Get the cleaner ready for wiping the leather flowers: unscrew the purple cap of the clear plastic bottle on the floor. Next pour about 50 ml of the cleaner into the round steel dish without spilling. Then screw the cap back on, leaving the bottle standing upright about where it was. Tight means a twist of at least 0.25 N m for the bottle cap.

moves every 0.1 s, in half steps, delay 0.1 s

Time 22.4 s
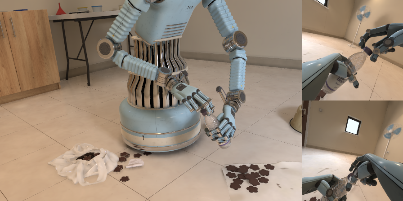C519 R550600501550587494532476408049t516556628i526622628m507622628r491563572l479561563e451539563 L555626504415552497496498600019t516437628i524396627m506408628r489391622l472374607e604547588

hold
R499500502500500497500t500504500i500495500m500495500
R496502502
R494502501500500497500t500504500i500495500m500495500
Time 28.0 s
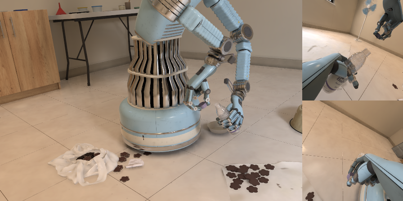C519 R547593500536593504408536485022t516568628i525606627m506607627r491565558l479562551e519495472 L578633549419558501490485598019t515438627i525397627m507407628r489391622l472374607e623539623

L540514596508498499500
L539514598510498497500
L536514598510498497500
L533514599511498498500
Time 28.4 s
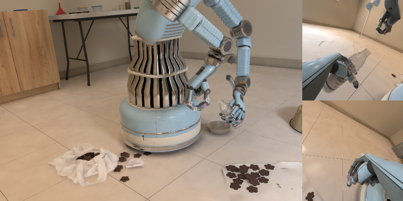C519 R547593500536593504408536485022t516568628i525606627m506607627r491565558l479562551e519495472 L587636570420559503488479597019t515437627i525397627m507407628r489391622l472374607e625535634

L533516599511498498500
L533518599512498496500
L530518599512498496500
L528520600512496496500
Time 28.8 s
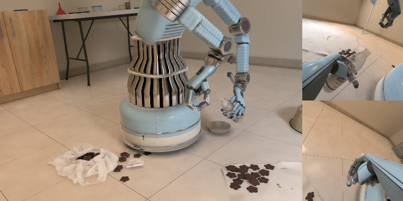C519 R547593500536593504408536485022t516568628i525606627m506607627r491565558l479562551e519495472 L594639590421560506486472595019t515437627i525397627m507407628r489391622l472374607e625532640

L525522600512496496500
L525522600515496496500e492500519
L524524598516496494500t502491499m499507498
L523526592516496494500
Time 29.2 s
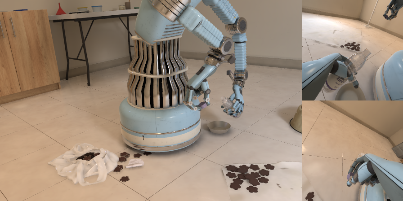C519 R547593500536593504408536485022t516568628i525606627m506607627r491565558l479562551e519495472 L600644613422562510482463591019t515437627i525397627m507407628r489391622l472374607e622532646

L517528588516496494500
L515528576516498491500
L515528569517498490500
L513530558517498490500
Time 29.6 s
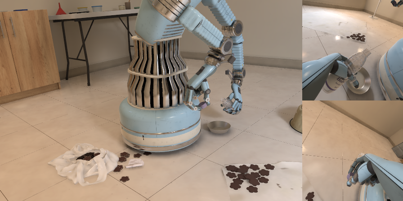C519 R547593500536593504408536485022t516568628i525606627m506607627r491565558l479562551e519495472 L604650632425564515478453585019t516437628i525397627m506408628r489391622l472374607e617535649

L512530550517498490500
L510528539518498488500
L508528530516498487500
L508526520515500486500
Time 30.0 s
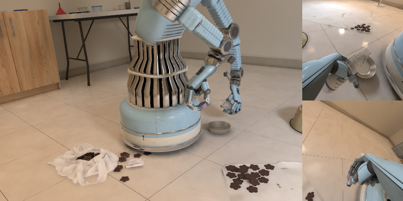C519 R547593500536593504408536485022t516568628i525606627m506607627r491565558l479562551e519495472 L607658644430567523471444577019t516437628i525397627m506408628r489391622l472374607e612538649

L505526513515500486500
L504522508514500488500
L502520504512500489500
L503518502511500488500
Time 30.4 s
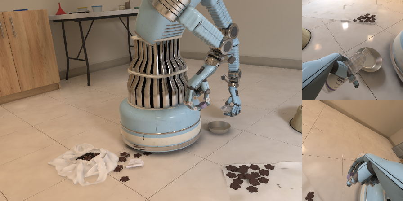C519 R547593500536593504408536485022t516568628i525606627m506607627r491565558l479562551e519496472 L609663647436571530466439571019t516437628i525397627m506408628r489391622l472374607e612538650

L503514502510500490500
L503510502509500491500
L502508501507500493500
L500504500503500495500
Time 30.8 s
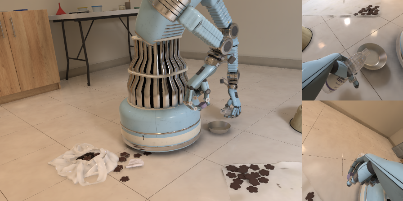C519 R547593500536593504408536485022t516568628i525606627m506607627r491565558l479562551e519496472 L609666648441573535461436566019t516437628i525397627m506408628r489391622l472374607e612538650

L500502500502502497500
Rt501519494i499489498
hold
hold
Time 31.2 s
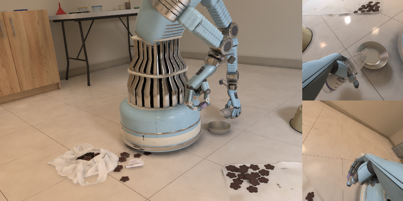C519 R547593500536593504408536485022t516569628i525606627m506607627r491565558l479562551e519496472 L609667648443573537460436565019t516437628i525397627m506408628r489391622l472374607e612538651

L502502501502500497500
L502504501503500495500
L503506500505500493500
L501508498509498491500
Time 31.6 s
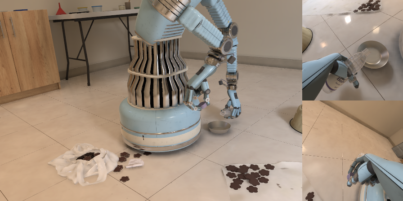C519 R547593500536593504408536485022t515569628i526606627m507607628r491565558l479562551e519496472 L610668649444574538459435564019t516437628i525397627m506408628r489391622l472374607e612538651

L500510500510498490500
L502508501510500490500
L503506500510502490500t500487498i499509499
L503506500510500490500
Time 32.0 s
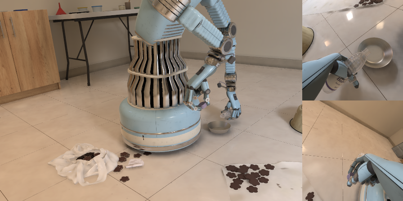C519 R547593500536593504408536485022t515569628i526606627m507607628r491565558l479562551e519496472 L610670649449574543454434560019t516437628i525397627m506408628r489391622l472374607e610538653

L500504500510500490500
L500502500510500490500
L500500500507500490500
L500498500507500490500
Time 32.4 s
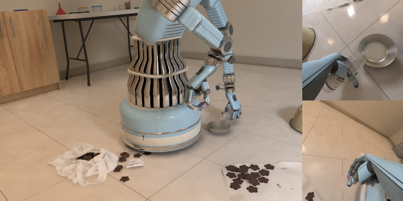C519 R547593500536593504408536485022t515569628i526606627m507607628r491565558l479562551e519496472 L611671649454574549449433555017t515436628i525398627m506408628r489391622l472374607e606538656

L500496500509500491500
L500494500507500493500
L500494497505500493500
Rt503519494m500489498 L498496499505500493500e476502513
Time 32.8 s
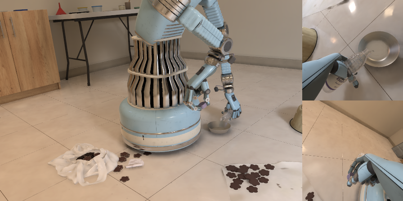C519 R547593500536593504408536485022t515569628i526606627m507607628r491565558l479562551e519496472 L611670649460574554445434550017t515436628i525398627m506408628r489391622l472374607e601538660

L498496499505500493500e478504511
L500496500506500495500e484502509
L498496499503500495500e489500505
L500496500502500497500e492500504
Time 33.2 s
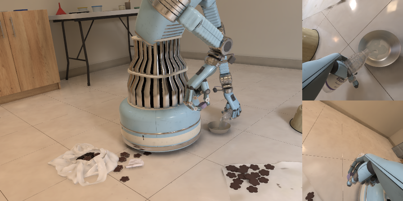C519 R547593500536593504408536485022t516569628i526606628m507608628r491565558l479562551e519496472 L611669649463574556442434548017t515436628i525398627m506408628r489391622l472374607e597539662

L501496498502500497500
L498498499
hold
L500498500501500498500
